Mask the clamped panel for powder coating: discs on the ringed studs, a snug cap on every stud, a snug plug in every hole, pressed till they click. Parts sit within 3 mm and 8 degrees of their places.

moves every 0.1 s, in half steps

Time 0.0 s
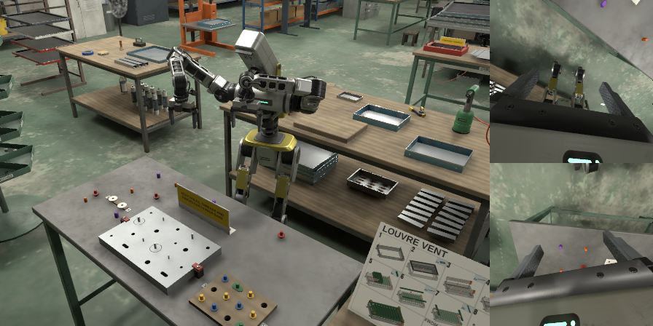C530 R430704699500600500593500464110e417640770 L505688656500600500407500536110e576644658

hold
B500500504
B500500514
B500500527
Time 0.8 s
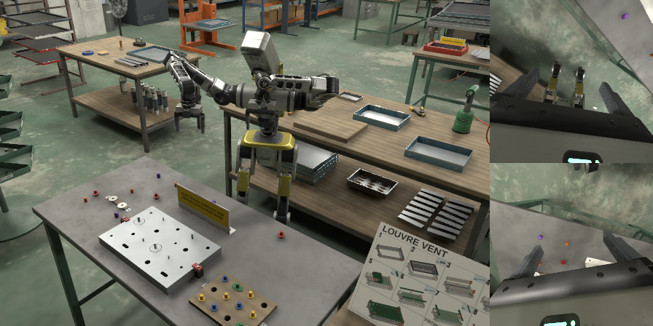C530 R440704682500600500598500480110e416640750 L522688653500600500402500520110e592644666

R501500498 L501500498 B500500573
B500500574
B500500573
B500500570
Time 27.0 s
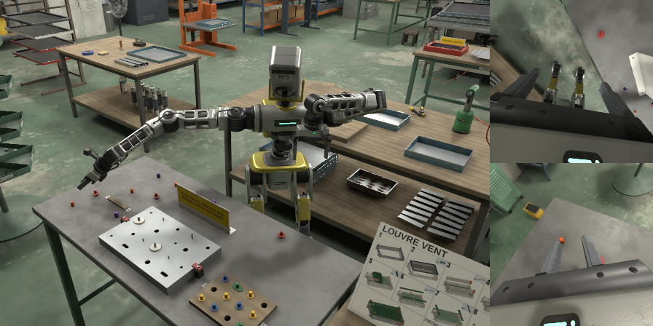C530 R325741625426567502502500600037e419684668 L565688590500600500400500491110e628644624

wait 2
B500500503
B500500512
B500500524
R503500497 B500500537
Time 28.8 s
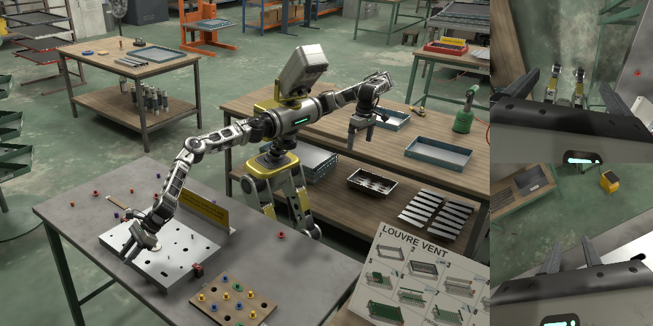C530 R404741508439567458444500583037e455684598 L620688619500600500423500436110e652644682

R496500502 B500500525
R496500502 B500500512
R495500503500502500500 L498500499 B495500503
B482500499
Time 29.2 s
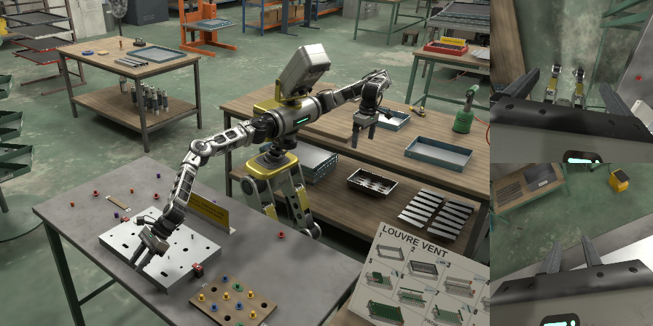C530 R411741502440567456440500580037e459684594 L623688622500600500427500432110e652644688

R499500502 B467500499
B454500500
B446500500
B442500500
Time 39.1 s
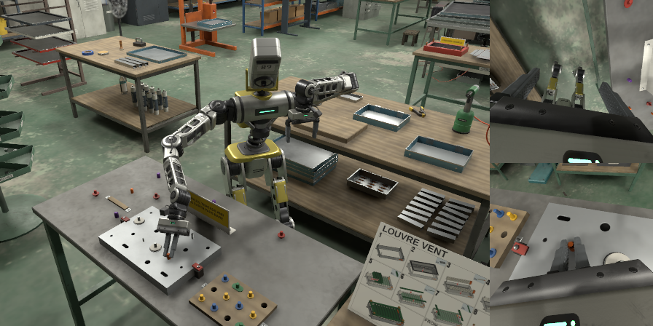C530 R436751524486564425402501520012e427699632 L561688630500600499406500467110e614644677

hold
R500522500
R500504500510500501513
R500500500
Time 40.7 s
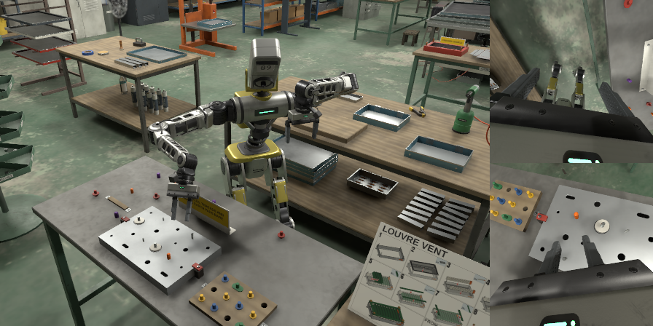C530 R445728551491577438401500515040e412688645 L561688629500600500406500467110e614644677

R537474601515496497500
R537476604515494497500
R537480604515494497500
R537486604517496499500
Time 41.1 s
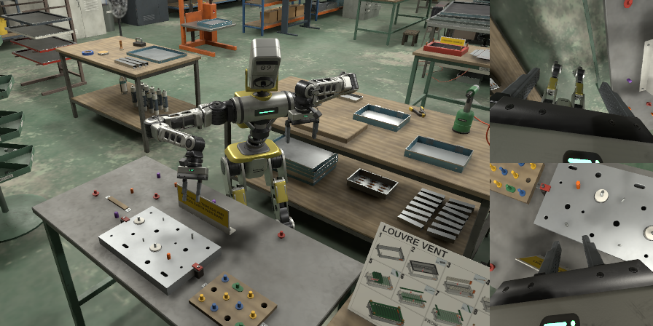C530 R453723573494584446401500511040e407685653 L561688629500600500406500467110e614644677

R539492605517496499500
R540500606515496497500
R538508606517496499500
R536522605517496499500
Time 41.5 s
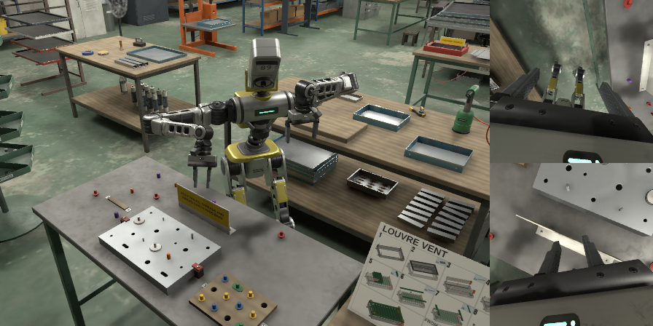C530 R461724596496589455400499508040e404683659 L561688629500600500406500467110e614644677

R537536601517496499500
R534556590517496499500
R528574577517496499500
R520588557515496497500
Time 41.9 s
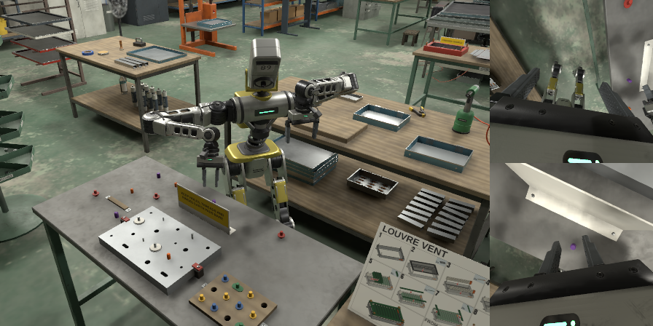C530 R467734613497594465400499505040e403683661 L561688629500600500406500467110e614644677

R514592536515496497500
R509584521513496498500
R505572510508496499500
R500562503506498500500
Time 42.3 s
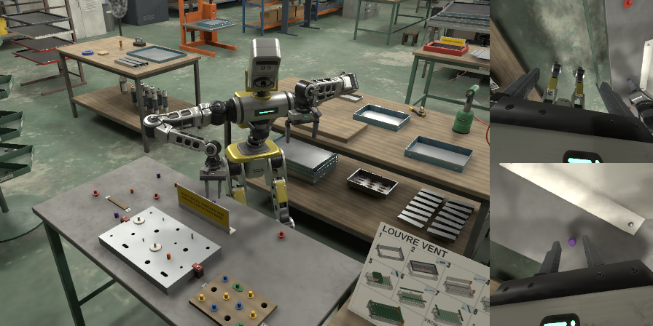C530 R469753618499596473400500502040e404686659 L561688629500600500406500467110e614644677

R500552500
R500530500
R500510500
hold
hold
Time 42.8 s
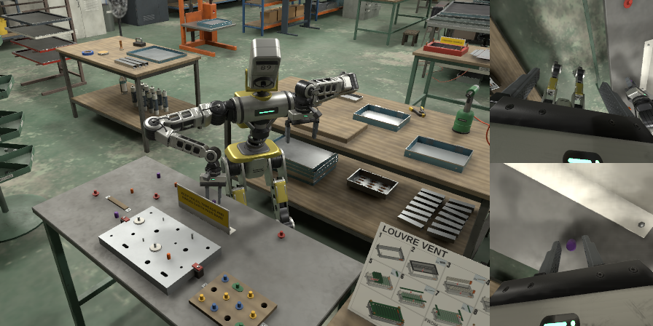C530 R469760618500597474400500502040e405688657 L561688629500600500406500467110e614644677

R500500500500500500460
hold
hold
hold
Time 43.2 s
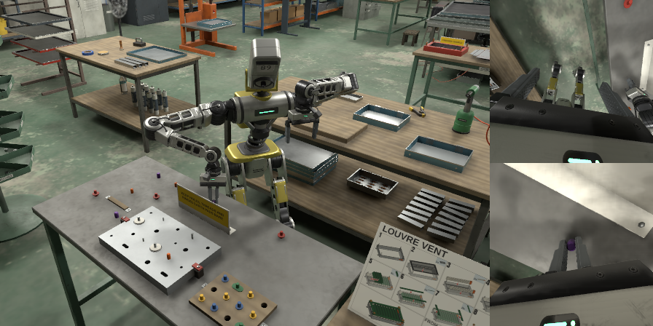C530 R469760618500597474400500502016e405688657 L561688629500600500406500467110e614644677

R500488500
R500468500
R501446498
R500432497
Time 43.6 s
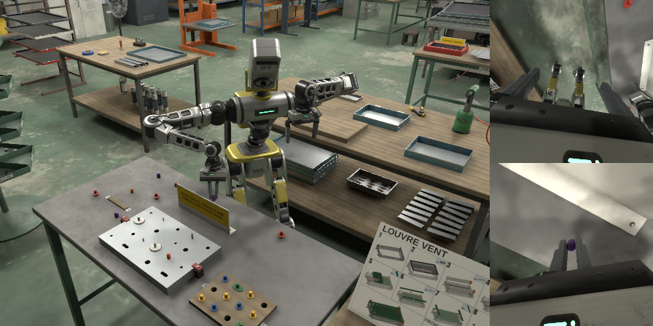C530 R469751618500597474400500502016e404686659 L561688629500600500406500467110e614644677

R497420492
R495410485
R491408471
R488414453
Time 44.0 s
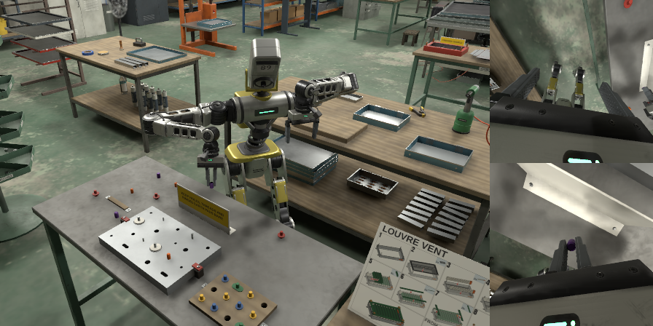C530 R468732613500597474400500502016e403684660 L561688629500600500406500467110e614644677

R482430435
R478452418
R476476408
R475496404
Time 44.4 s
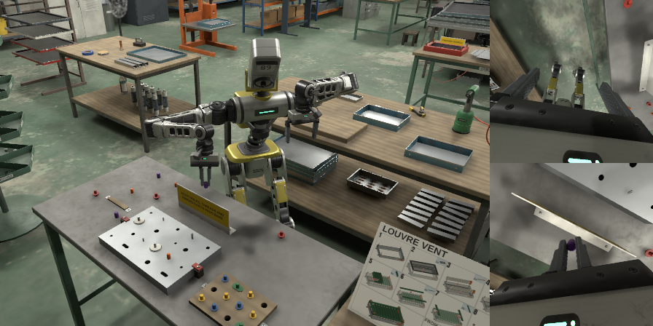C530 R463723595500597475400501502016e407685653 L561688629500600500406500467110e614644677

R473512403
R473524403
R476534405e527510463
R476542408
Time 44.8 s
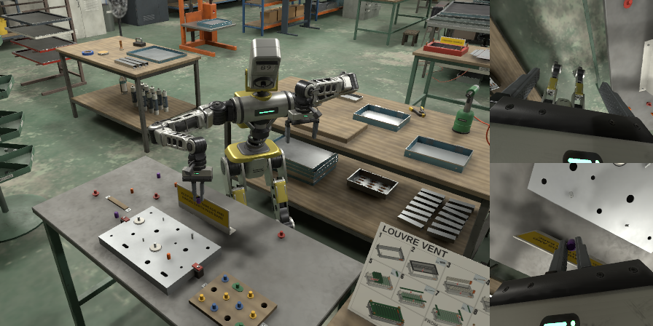C530 R459727577500597475400501502016e413687645 L561688629500600500406500467110e614644677

R477546414
R479552426
R483552440
R488550458
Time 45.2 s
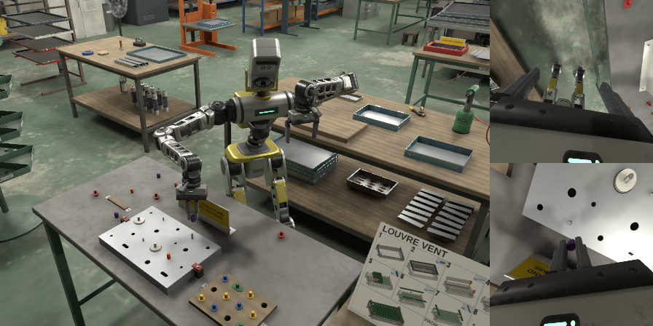C530 R454739560500597475400501502016e419691638 L561688629500600500406500467110e614644677

R492538475
R495518490
hold
hold
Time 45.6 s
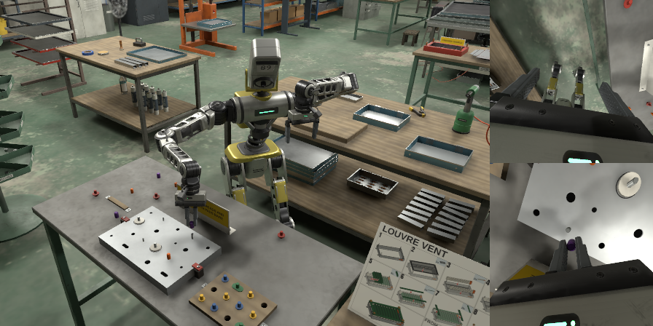C530 R453742558500597474400500502016e421693636 L561688629500600500406500467110e614644677

hold
R503502479
R506504460
R507506467
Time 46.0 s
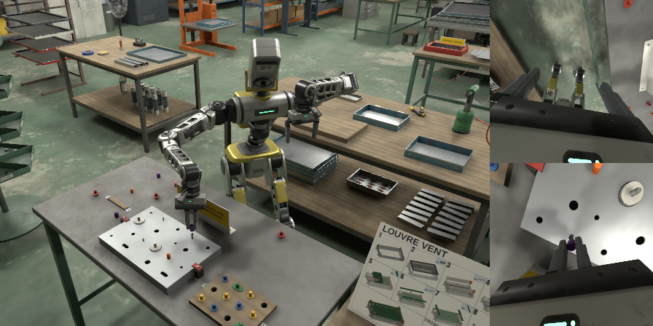C530 R454743553500597475400500502016e424693633 L561688629500600500406500467110e614644677

R503508484
R500510494
R498514499
R500516500
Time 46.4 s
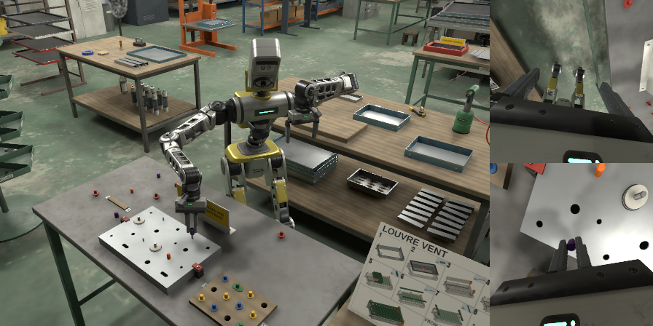C530 R454745552500597474400500502016e426694632 L561688629500600500406500467110e614644677

R500514500
R500512500
R500504500
hold
hold
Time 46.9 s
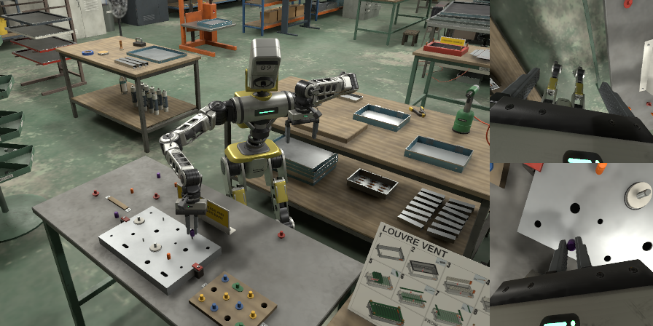C530 R454747552500597474400500502016e426695632 L561688629500600500406500467110e614644677

R500512500
R500524500
R500534500
R500540500
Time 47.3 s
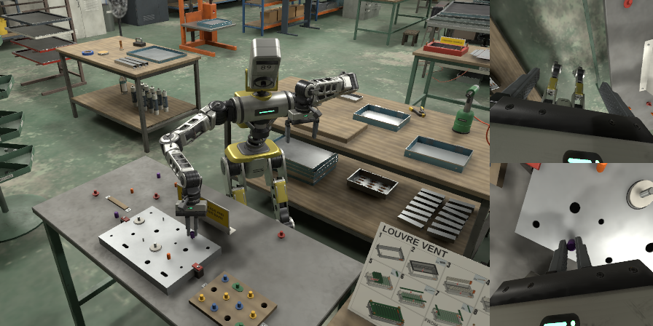C530 R454749552500596474400500502016e426696632 L561688629500600500406500467110e614644677

R500542500
R500542500
hold
hold
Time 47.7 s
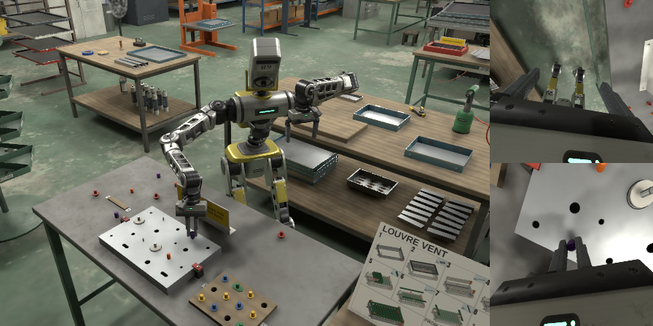C530 R454750552500596472400501502016e426696633 L561688630500600499406500467110e614644677

R500520500
R500504500504498501513
R500500500
hold
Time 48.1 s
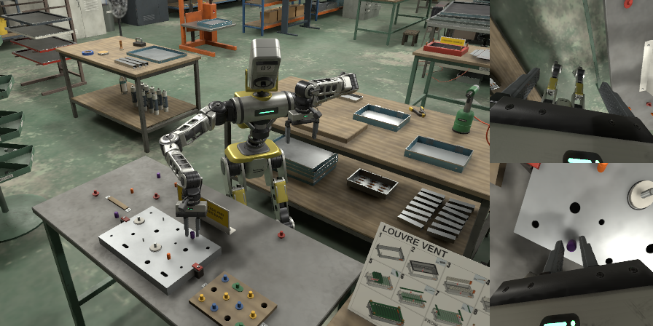C530 R454750551499596474400500502029e426696632 L561688629500600500406500467110e614644677

hold
R502494501
R500478500
R499456502500504500508
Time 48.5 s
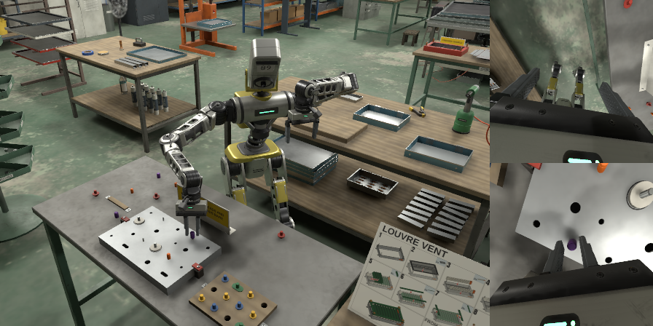C530 R454748552500597474400500502029e426695632 L561688629500600500406500467110e614644677

R494442513500516500500
R489440528500530500500
R485450542500536500500
R480460554500538500500
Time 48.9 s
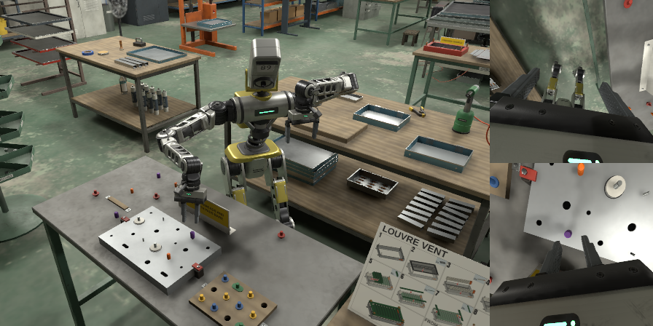C530 R452736557495596474402500520037e422691635 L561688629500600500406500467110e614644677

R478470563503538500500
R478476565503538500500
R477482567500538500500
R477486570500538500500
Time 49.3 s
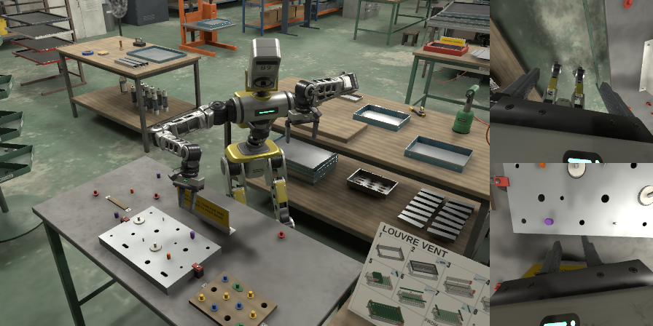C530 R448730569488597477410500544037e414688643 L561688629500600500406500467110e614644677

R477488570501538498500
R477490570503538500500
R477492570503538500500
R478494571500536500500
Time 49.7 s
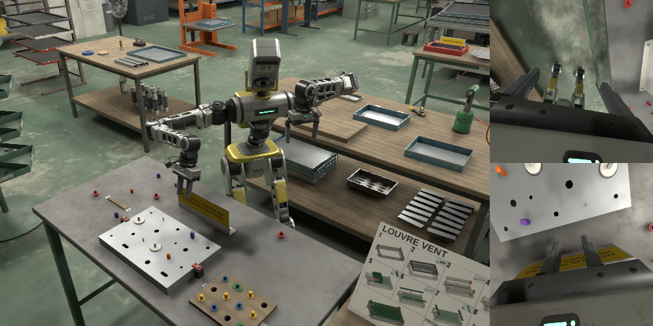C530 R442727586482597482429500570037e407686652 L561688629500600500406500467110e614644677

R478496571500536500500
R478498571503538500500
R478500571501538498500
R478500571500538500500
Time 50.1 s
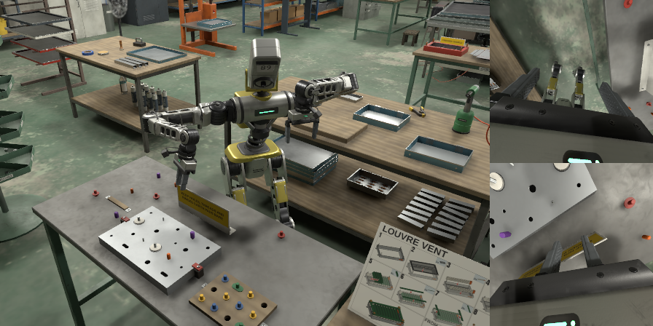C530 R438727600478597486448500586037e402682663 L561688629500600500406500467110e614644677

R477502573502538501500
R478504571503538500500e484486552
R478506571501538498500e486492556
R478508571500538500500
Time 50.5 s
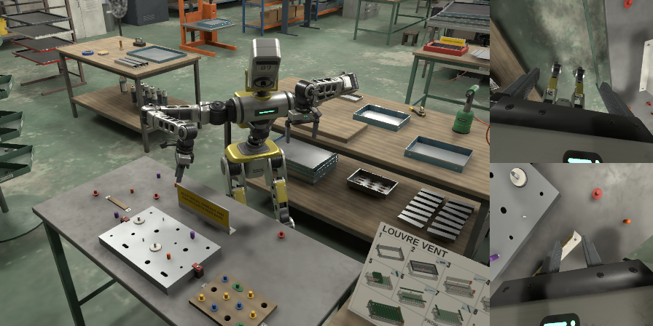C530 R433727616475597493475500597037e399679675 L561688629500600500406500467110e614644677

R478512571500536500500
R478514571500536500500
R480516570501538498500
R481520568501538498500
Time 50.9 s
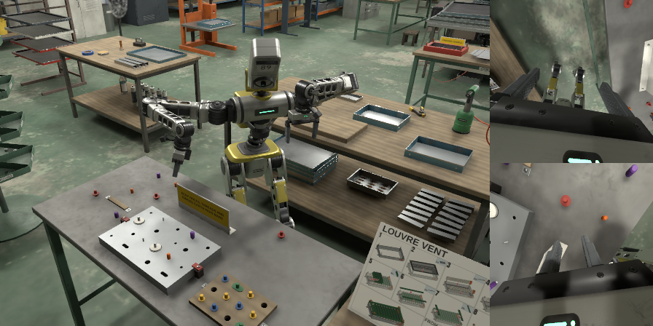C530 R428730633474597501506501600037e397675689 L561688629500600500406500467110e614644677

R482526567502538501500
R484532565502536501500
R483538559500536500500e510490553
R484544555500538500500e508496549
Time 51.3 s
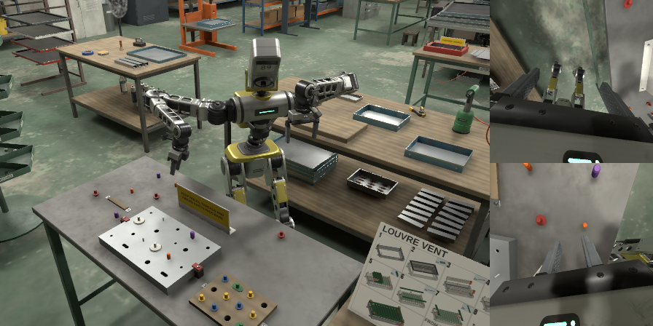C530 R424737647475597509534500594037e399672702 L561688629500600500406500467110e614644677

R488552548500538500500e508494531
R491560537500536500500
R495564524501536498500
R497562513501532498500
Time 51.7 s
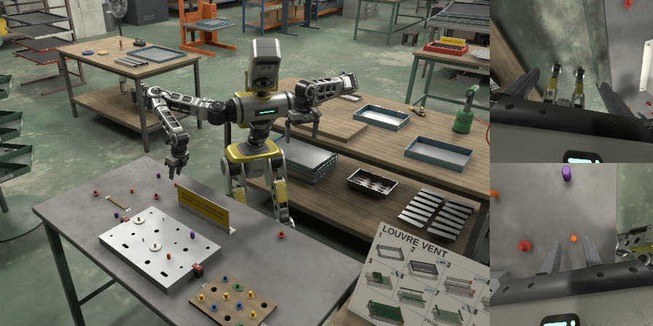C530 R422750656479597515559500581037e400671706 L561688629500600500406500467110e614644677

R499558507500520500500
R500548503
R500528500
hold
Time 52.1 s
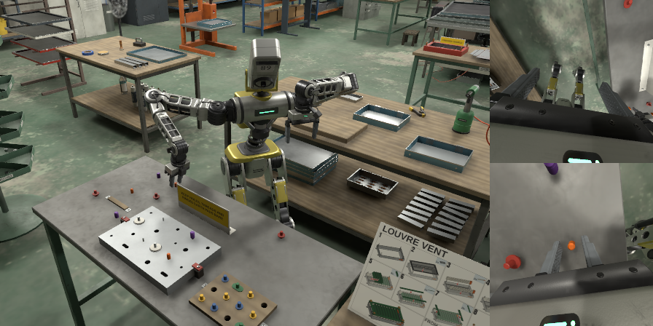C530 R421760657480597517566500575037e398672700 L561688629500600500406500467110e614644677

hold
hold
hold
R501500498500500500463
hold
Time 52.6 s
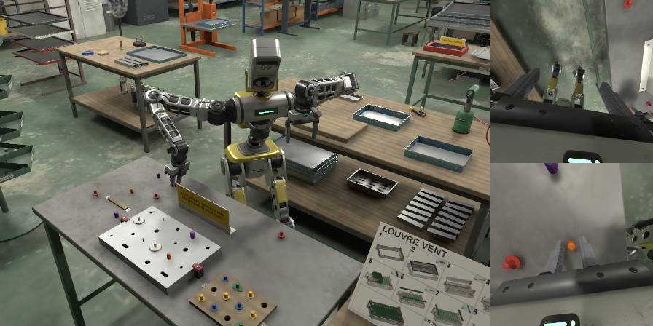C530 R422760657481597517566500575014e398672700 L561688629500600500406500467110e614644677

hold
hold
R500496500
R500478500e501500517
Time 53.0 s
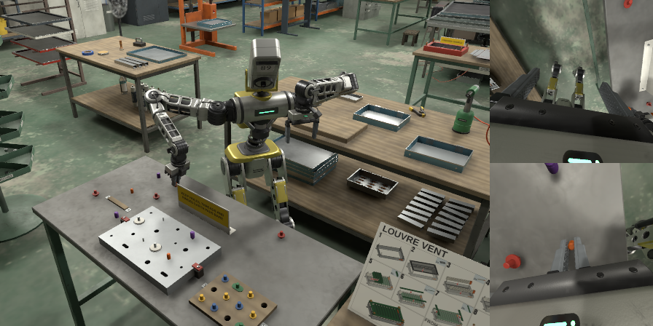C530 R422759656481597517566500575012e398672700 L561688629500600500406500467110e614644677

R500456500500498500500e505498528
R498438499500488500500e508494533
R500428494500478500500
R500416484500470500500
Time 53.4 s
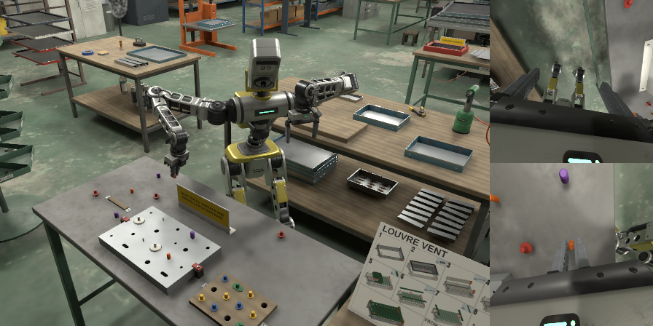C530 R422745655479597514557500582012e400671707 L561688629500600500406500467110e614644677

R499410473500466500500
R500414457502464501500e494508482
R501424440502464501500
R504442422500464500500e487502433
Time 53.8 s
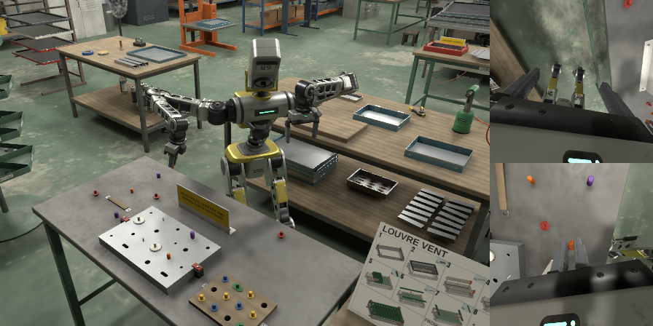C530 R422727645475597508533500594012e399672704 L561688629500600500406500467110e614644677

R506460407500464500500e489498414
R507482400500464500500
R507498397500466500500
R505510399500466500500
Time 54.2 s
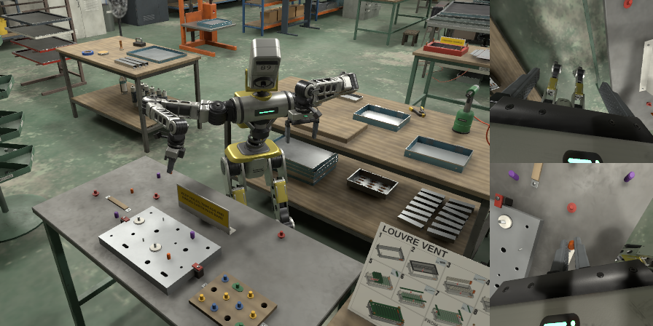C530 R423724626474597503511499599012e398673685 L561688629500600500406500467110e614644677

R507518400497464500500
R508526402497464500500
R507532403499464502500
R506538405499464502500
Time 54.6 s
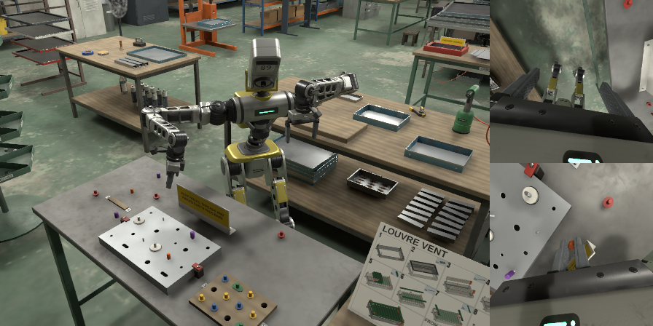C530 R425730603475597496481499598012e400680668 L561688629500600500406500467110e614644677

R506544407497466500500
R505546417498468499500
R506548429499470502500
R503548447499474502500
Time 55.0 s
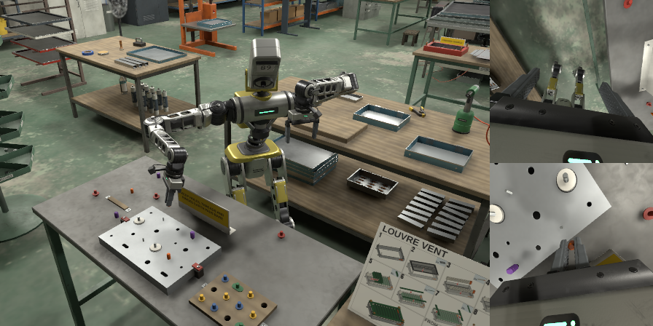C530 R427740586476597490458499591012e405686656 L561688629500600500406500467110e614644677

R502546464497480500500
R499528483497488500500
hold
R500500500
hold
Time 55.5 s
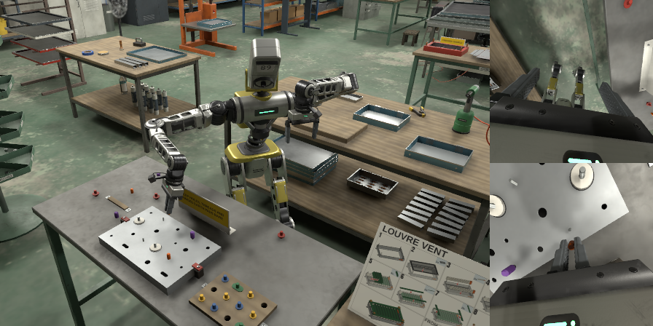C530 R426745582477596487452500588012e407688654 L561688629500600500406500467110e614644677

R497500497
R481500489
R466502481
R472506486
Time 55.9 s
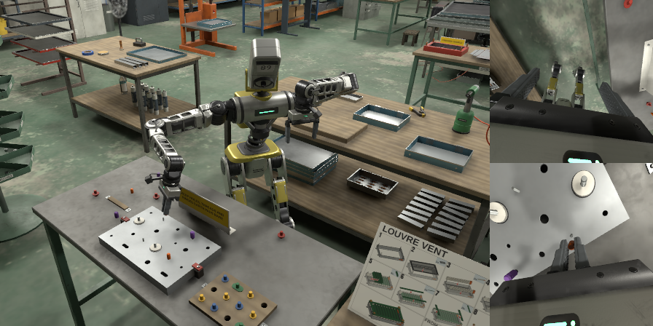C530 R423745580477597487452500588012e407689653 L561688629500600500406500467110e614644677

R485510493
R495512496500500500500
R500514500
R500514500
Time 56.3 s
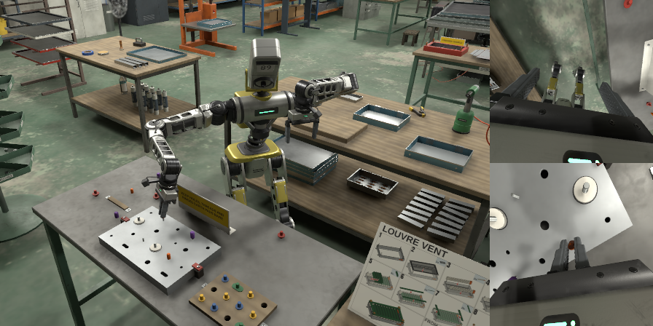C530 R421748579477597488452500588012e407689653 L561688629500600500406500467110e614644677

R500516500
R500510500
hold
hold
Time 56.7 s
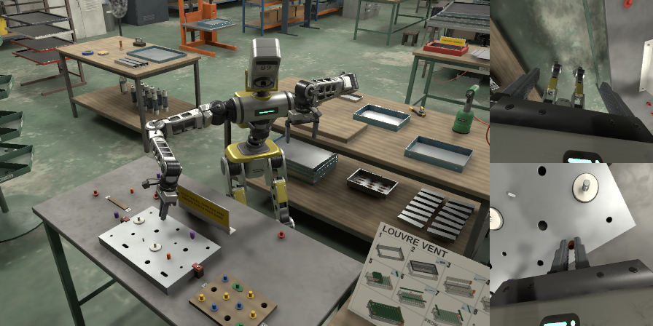C530 R421750579477597487452500588012e407689653 L561688629500600500406500467110e614644677

R500508500
R500516500
R500526500
R500536500
